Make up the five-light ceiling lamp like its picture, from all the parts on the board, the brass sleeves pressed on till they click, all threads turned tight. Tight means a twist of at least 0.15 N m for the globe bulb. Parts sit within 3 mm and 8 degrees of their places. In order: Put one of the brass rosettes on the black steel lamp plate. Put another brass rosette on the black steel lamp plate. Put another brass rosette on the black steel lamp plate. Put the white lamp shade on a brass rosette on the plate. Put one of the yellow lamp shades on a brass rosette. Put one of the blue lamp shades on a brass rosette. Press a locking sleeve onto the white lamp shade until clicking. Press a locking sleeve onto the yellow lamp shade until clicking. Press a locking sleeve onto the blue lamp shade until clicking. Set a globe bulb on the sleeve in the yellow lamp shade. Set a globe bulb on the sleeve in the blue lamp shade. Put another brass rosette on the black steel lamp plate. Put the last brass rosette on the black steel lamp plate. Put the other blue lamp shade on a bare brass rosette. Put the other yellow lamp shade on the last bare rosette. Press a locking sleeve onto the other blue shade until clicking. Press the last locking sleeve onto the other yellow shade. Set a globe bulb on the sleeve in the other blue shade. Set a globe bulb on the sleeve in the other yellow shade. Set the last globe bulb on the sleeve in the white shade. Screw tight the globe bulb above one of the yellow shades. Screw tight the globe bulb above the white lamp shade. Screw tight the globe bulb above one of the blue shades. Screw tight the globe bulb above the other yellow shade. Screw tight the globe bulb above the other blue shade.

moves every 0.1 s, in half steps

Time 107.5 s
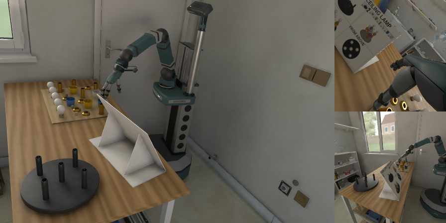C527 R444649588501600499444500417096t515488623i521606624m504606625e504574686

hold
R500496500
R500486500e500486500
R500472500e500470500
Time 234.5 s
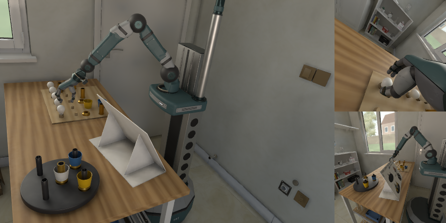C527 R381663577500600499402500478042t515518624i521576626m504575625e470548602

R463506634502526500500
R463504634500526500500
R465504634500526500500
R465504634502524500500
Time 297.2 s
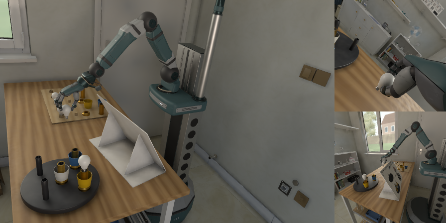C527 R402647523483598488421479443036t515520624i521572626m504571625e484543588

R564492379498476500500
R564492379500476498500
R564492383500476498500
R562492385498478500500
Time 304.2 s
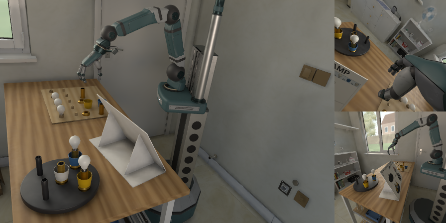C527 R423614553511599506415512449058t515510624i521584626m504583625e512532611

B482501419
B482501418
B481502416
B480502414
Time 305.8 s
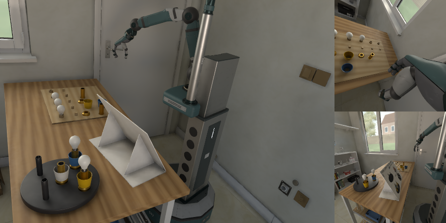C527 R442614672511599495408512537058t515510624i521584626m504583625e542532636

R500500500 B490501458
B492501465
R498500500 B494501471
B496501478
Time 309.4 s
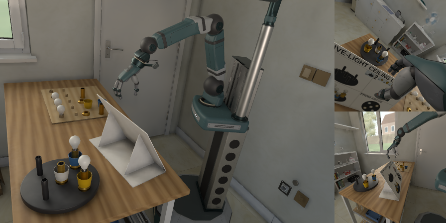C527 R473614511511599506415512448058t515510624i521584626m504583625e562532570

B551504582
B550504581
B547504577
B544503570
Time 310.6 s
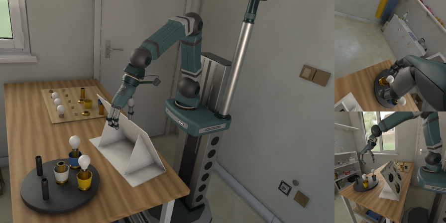C527 R478614454507599510444512418058t515510624i521584626m504583625e535532544

hold
hold
hold
hold
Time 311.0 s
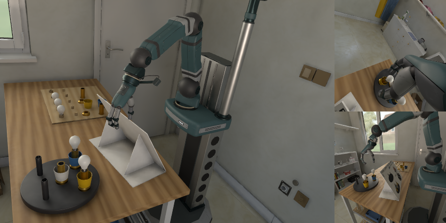C527 R478614454507599510444512418058t515510624i521584626m504583625e535532544

R492496508500502500500 B500500500
R481494517500506500500
R462508534500510500500
R445528551500516500500
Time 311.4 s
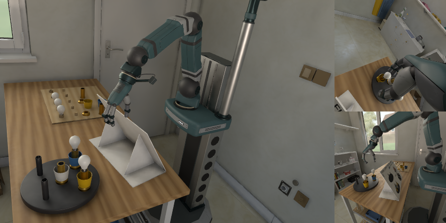C527 R472615459507599510439512421058t515510624i521584626m504583625e534532545

R430542567498522502500
R422548580498524502500
R417548590498526502500
R415548596498526502500
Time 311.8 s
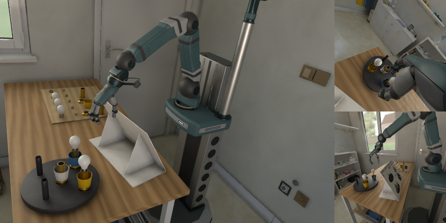C527 R456625475508599506426510434058t515510624i521584626m504583625e530532547

R413546602500528504500
R412544606500528504500
R416542610500528504500
R418538610500528504500
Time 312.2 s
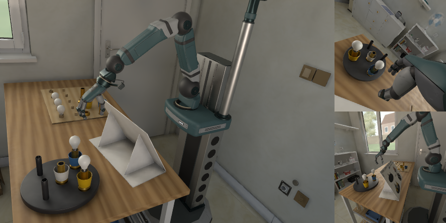C527 R439634496508600504414508450058t515510624i521584626m504583625e524534549

R420536614500528504500
R422534618500528504500
R428532620500528504500
R430530625500528504500
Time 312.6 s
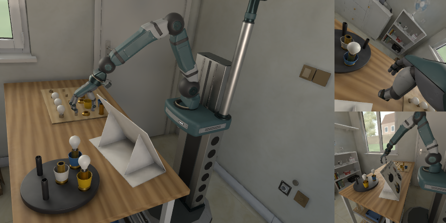C527 R423642519506600502405506469058t515510624i521584626m504583625e515536553

R433528627500528504500
R437528629500528504500
R445526629500526504500
R449524632502526504500
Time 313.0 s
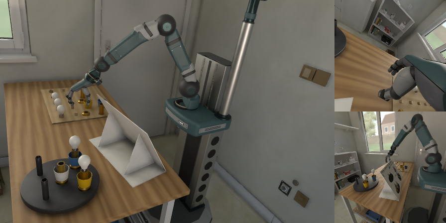C527 R410647545504600500401504489058t515510624i521584626m504583625e507540559

R455524636502526504500
R459526636502526504500
R469528635502526504500
R477528635502524504500
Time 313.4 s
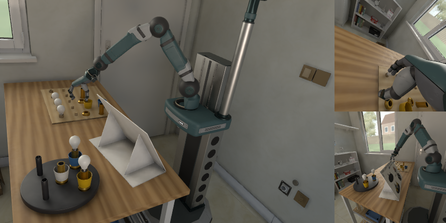C527 R402653572502600499400502508058t515510624i521584626m504583625e499544567

R485528629502524504500
R494532622502522504500
R502538608502520502500
R507540590502516502500
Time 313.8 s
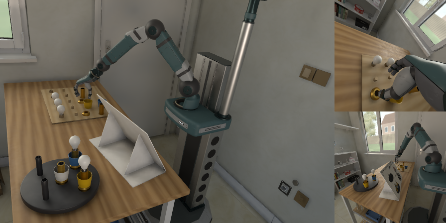C527 R401661595501600499403501523058t515510624i521584626m504583625e494549576

R509536561502510502500
R506530532
R503516514500502500500
R502506506
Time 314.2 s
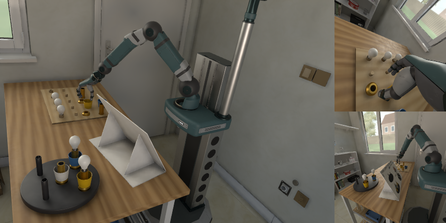C527 R402666601500600500404500527058t515510624i521584626m504583625e492552580

hold
hold
R500510500
R502524500
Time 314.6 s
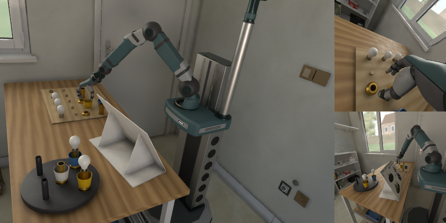C527 R402667602500600500404500527058t515510624i521584626m504583625e491553581

R502542500
R500558500
R500568500
R500568500
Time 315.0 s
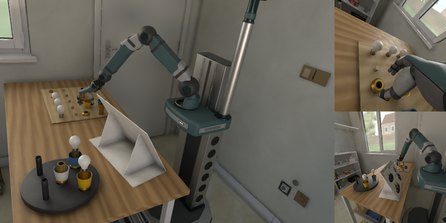C527 R402680602500600500404500527058t515510624i521584626m504583625e486559582

R502564500
R500558500
R500544500
R500530500
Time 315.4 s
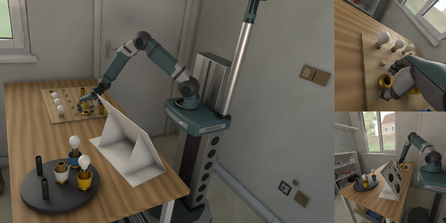C527 R402690602500600500404500527058t515510624i521584626m504583625e480566584

R502514500
hold
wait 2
Rt500505500i500496500m500495500
hold
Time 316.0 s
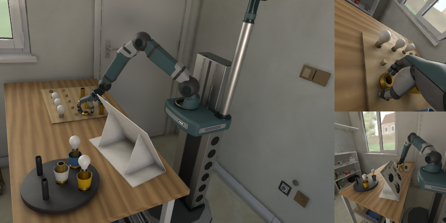C527 R402692602500600500404500527055t515512624i521583626m504581625e480567584

Rt500505500i500495500m500495500
Rt500504500i500495500m500496500
Rt500504500i500495500m500496500
Rt500504500i500495500m500496500
R500502500t500504500i500495500m500496500
Rt500499500i500494500m500501500
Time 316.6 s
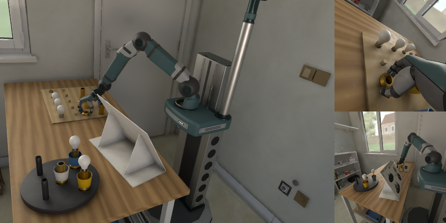C527 R402692602500600500404500527044t515517625i521577626m504575625e480567584

Ri500494500
Rt499500500i500499500m499500500
Rt500508499i500496499m500497500
Rt501514498i500493498m500495499
R500502500t502517497i500489498m500494499
hold
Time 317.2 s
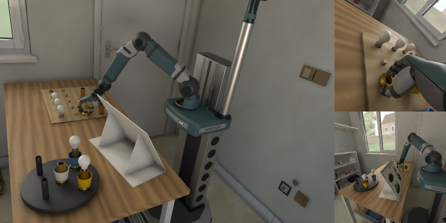C527 R402692602500600500404500527041t515518624i521575625m504574625e480567584

R500494500t501516497
R500482500i499489498
R496460492500498500500
R491440476500494500500
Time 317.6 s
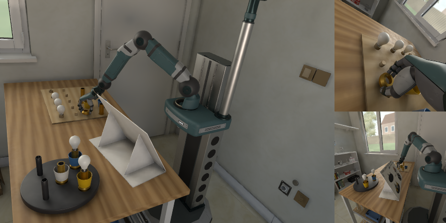C527 R402688601500600500404500526041t515519624i521575625m504574625e481564583

R485434449500490500500
R478442421500484500500
R477454399500480500500
R478464383500478500500
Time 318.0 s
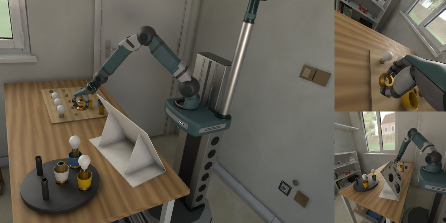C527 R398675586500600500401500516040t515519624i521575625m504574625e485557575

R481472373500476500500
R485476369500476500500
R489478367498476500500
R491482365498476500500
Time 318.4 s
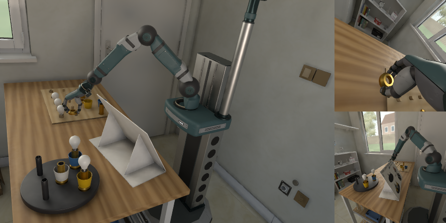C527 R395670559500600501400500498040t515519624i521575625m504574625e486555564

R495484366498476500500
R499484364500476500500
R503484362500476500500
R505484364498478500500
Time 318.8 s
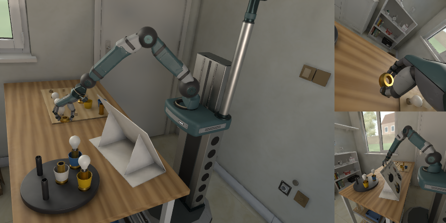C527 R395666531500600501402500480040t515519624i521575625m504574625e487556553

R509484364498478500500
R511484364500478500500
R513484364500476500500
R517486367500478500500
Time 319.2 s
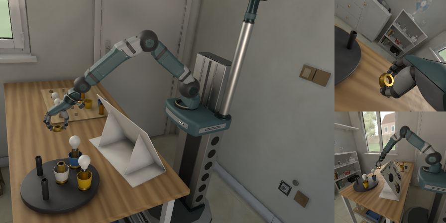C527 R397663503500600501407500464040t515519624i521575625m504574625e488558542

R519486367498478500500
R521484365498480500500
R525484367498480500500
R527484367498480500500
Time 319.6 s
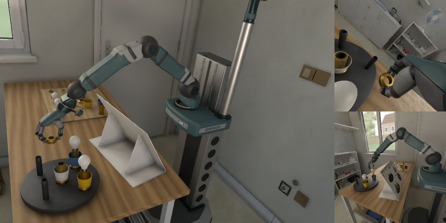C527 R401660475500600500414500450040t515519624i521575625m504574625e490562531

R529486369500480500500
R531486371500480500500
R534486378498482502500
R536488384498482502500
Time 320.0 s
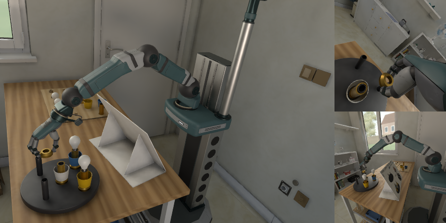C527 R408657448500600501422501438040t515519624i521575625m504574625e491569519

R534490394498484500500
R533496404500486500500
R528502425498490500500
R521506451498494500500
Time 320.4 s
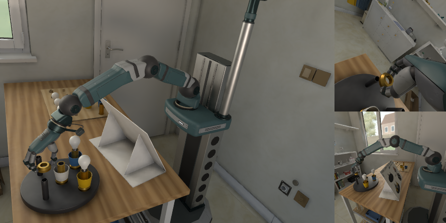C527 R414656428500600501429501430040t515519624i521575625m504574625e493579510

R513508475498496500500
Rt502516497m501494498
hold
R500498500
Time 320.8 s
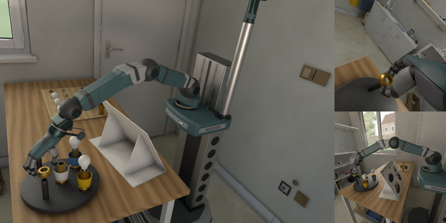C527 R416657425500600500430500429040t515519624i521575625m504573625e493580509

hold
R498504500
R496514502500500500500
R496526502
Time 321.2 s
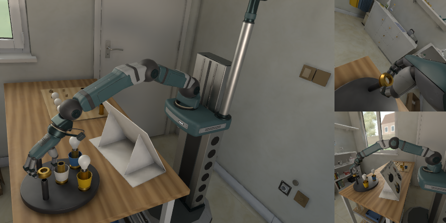C527 R416658425500600500430500429040t516519624i521575625m504573625e493581509

R496534502
R498536500
R500530500
R500532500
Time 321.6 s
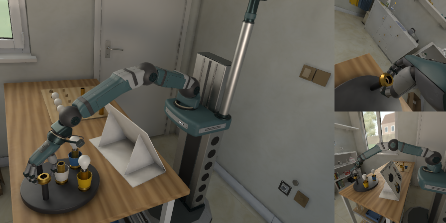C527 R415665425500600500430500429040t516519624i521575625m504573625e492585508

R500542500502500498500
R496554498506500494500
R496564498508500492500
R498564498506500494500
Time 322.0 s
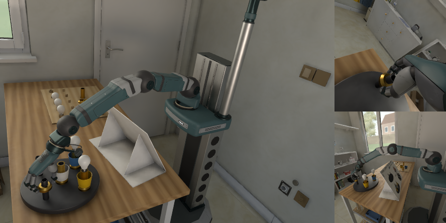C527 R415676425504600504430505429040t516518624i521574625m504573625e490595506

R498556500
R500542500
R500530500
R500518500
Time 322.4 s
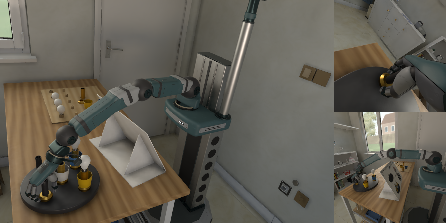C527 R415686425505600505430507429040t516518624i521574625m504573625e489603505

R498508500
hold
hold
Rt501513498i500493499m500497499
Rt500504500i500498500m500499500
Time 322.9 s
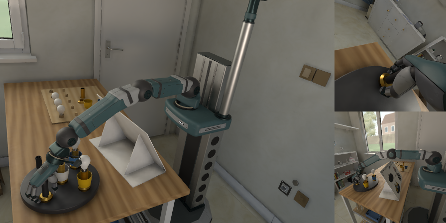C527 R415687425505600505430507429040t516518624i521574625m504572624e489603505

Rt500499500i500501500m500501500
Rt500497500i500504500m500503500
Rt500496500i500506500m500506500
Rt500493499i500510500m500509500
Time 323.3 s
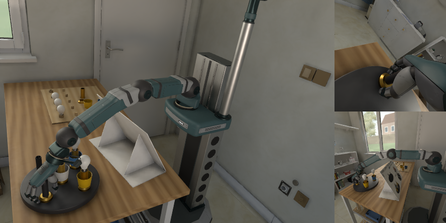C527 R415687425505600505430507429047t516514625i521576625m504576625e489603505

Rt500495499i500510500
Rt500497500i500510500
hold
hold
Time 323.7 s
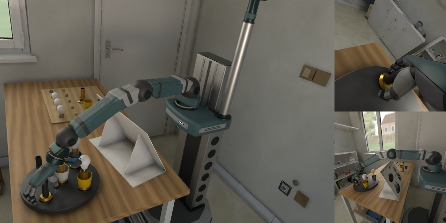C527 R415687425504600505430507429060t516509624i521586625m504583625e489603505

Rt500501500
hold
R500500500i500501501m500501501
R500490500i500500501
R500474500
R500452502i500497500
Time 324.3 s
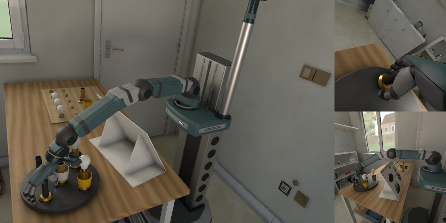C527 R415685425505600505430507429060t515510624i521587626m504584626e489602505

R500432502i500497500
R500424500
R500424502
R495428518500502500500
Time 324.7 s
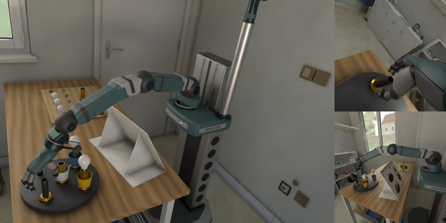C527 R415670425505600505430507429059t515510624i521584626m504584626e490592506

R486434537500506500500
R479452567500510498500
R475474591500514500500
R472488611500516500500
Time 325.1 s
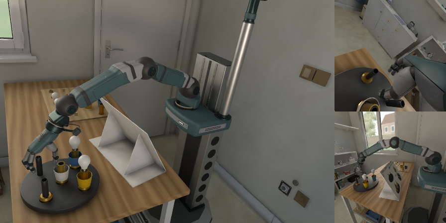C527 R411659438505600504425506434059t515510624i521584626m504584626e491578513

R474494621500516500500
R476500625500518500500
R477502629500518500500
R477504631500518500500
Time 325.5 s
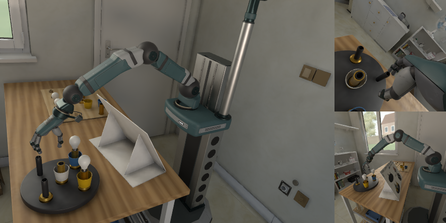C527 R406659464505600503417505445059t515510624i521584626m504584626e490565526

R479506631500520500500
R481508633500520500500
R481508633500520500500
R483508633500522500500
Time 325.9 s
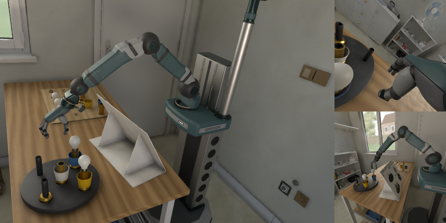C527 R401660491504600502409504458059t515510624i521584626m504584626e490558537

R485510633500522500500
R485510633502522500500
R485508633502522502500
R485510633500522502500
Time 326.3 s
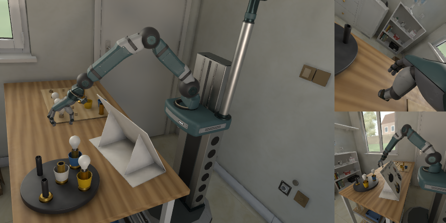C527 R398662519504600501404504473059t515510624i521584626m504584626e490554548

R487510634500524502500
R487510634500524500500
R489510636502524500500
R489510636502524502500
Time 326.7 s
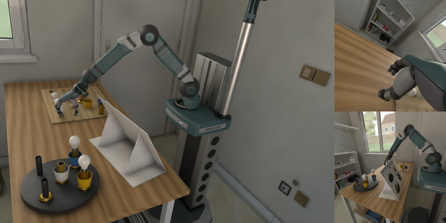C527 R395665546503600500400503491059t515510624i521584626m504584626e489553559

R489510636500524502500
R489510634500524500500
R489508634502522500500
R489508634502522502500
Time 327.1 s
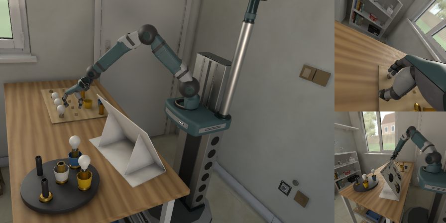C527 R393667574502600500400502509059t515510624i521584626m504584626e487555570

R489510636502522502500
R487510636500522502500
R487510634500522502500
R487508632502520502500
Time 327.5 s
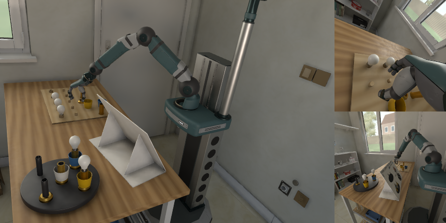C527 R389669602501600499403501525059t515510624i521584626m504584626e484560581

R487508628502520502500
R486510621500518502500
R484510615502516502500
R485512603502514502500
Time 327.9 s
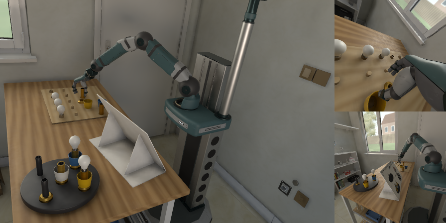C527 R386671627500600500408500538059t515510624i521584626m504584626e481569592

R485514589502512502500
R489514564500508500500
R492512536500504500500
R497508516
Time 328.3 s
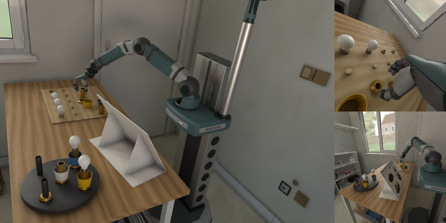C527 R383674641501600499410501544059t515510624i521584626m504584626e479577598

hold
hold
hold
R500510500
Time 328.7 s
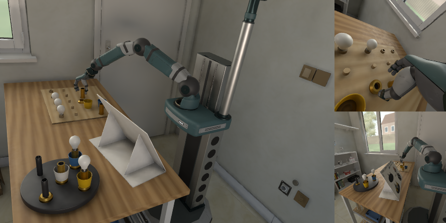C527 R383674642500600500410500544059t515510624i521584626m504584626e479578599

R500522500
R500542502
R500556502
R500560500
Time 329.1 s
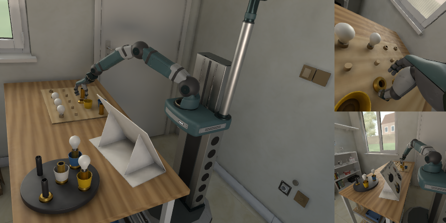C527 R383684642500600500410500544059t515510624i521584626m504584626e477583600

R500552500
R500540500
R500526500
R502514500
